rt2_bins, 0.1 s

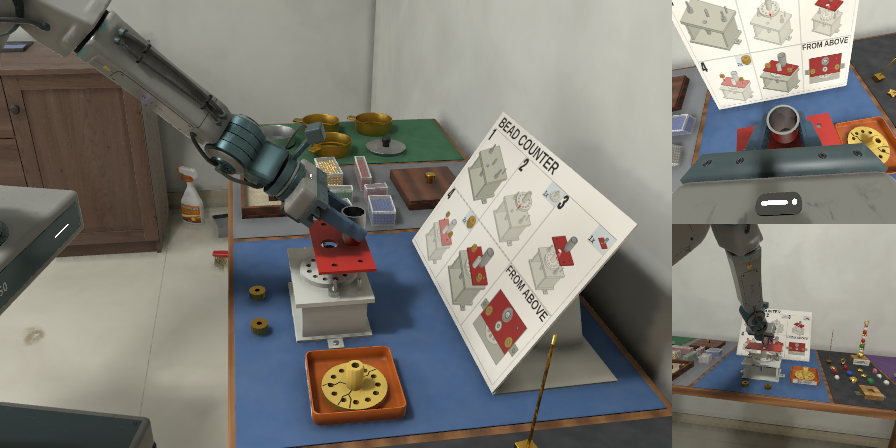R 741 10 159, 79 12 -60, 15 -99 0, 37. Camera 799 -837 636, -9 87 -49, 99 12 2

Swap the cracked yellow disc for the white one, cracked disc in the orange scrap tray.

0 128 128 125 128 128 128 193
